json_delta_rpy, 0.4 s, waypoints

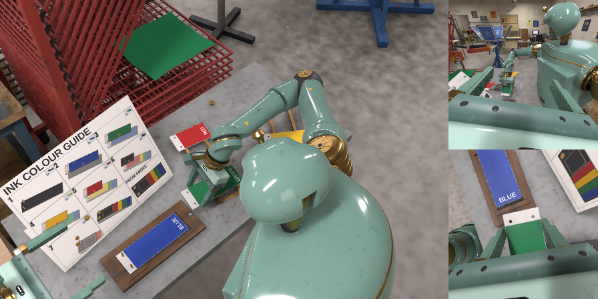R 385 -170 72, 24 40 -89, 87 -50 1, 69. L 387 228 439, -35 -93 -7, -90 36 -23, 110. Base. Camera 8 410 1201, 27 -54 -80, -89 -45 0

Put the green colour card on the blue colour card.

{"right": {"position": {"x": 44.2, "y": 140.0, "z": -10.5}, "rotation": {"roll": 0.0, "pitch": -0.2, "yaw": 6.5}, "grip": 0.54}, "left": {"position": {"x": 0.4, "y": 0.4, "z": 0.0}}, "base": {"forward": 0.2, "left": 0.1, "turn_left": 0.0}}
